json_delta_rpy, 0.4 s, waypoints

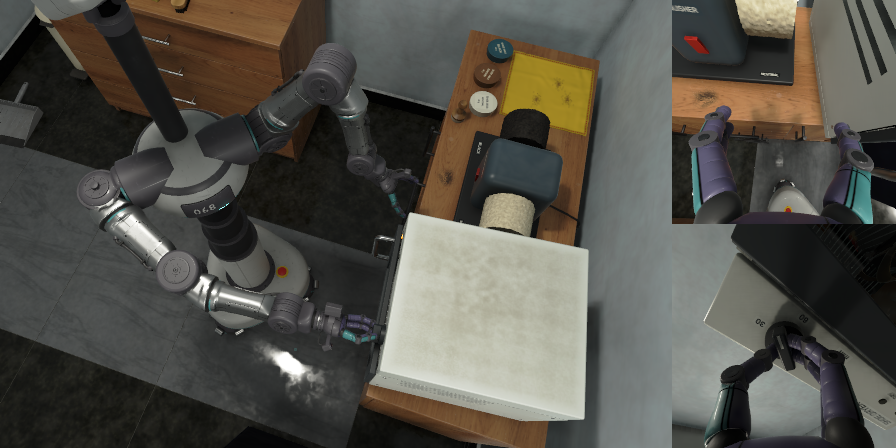R 518 182 275, 64 77 0, -56 47 -68, 5, tips 0 -8 95, 8 7 96, -8 10 97. L 261 425 172, 50 50 -71, 70 -71 0, 83, tips 0 48 96, 8 -48 97, -8 -47 97. Camera 629 46 1189, -35 18 -92, 45 89 0

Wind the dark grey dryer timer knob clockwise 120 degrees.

{"right": {"position": {"x": -8.5, "y": -5.2, "z": -0.6}, "rotation": {"roll": 0.1, "pitch": -0.1, "yaw": 0.0}, "grip": 0.09, "thumb": {"thumb_x": 0.0, "thumb_y": -0.6, "thumb_z": -0.3}, "index": {"index_x": 0.0, "index_y": 1.0, "index_z": 0.0}, "middle": {"middle_x": 0.0, "middle_y": 2.0, "middle_z": -0.2}}, "left": {"position": {"x": -0.6, "y": -0.3, "z": -0.2}, "rotation": {"roll": -0.1, "pitch": -0.1, "yaw": -0.1}, "thumb": {"thumb_x": 0.0, "thumb_y": -0.1, "thumb_z": 0.0}, "index": {"index_x": 0.0, "index_y": -0.1, "index_z": 0.0}, "middle": {"middle_x": 0.0, "middle_y": -0.1, "middle_z": 0.1}}}
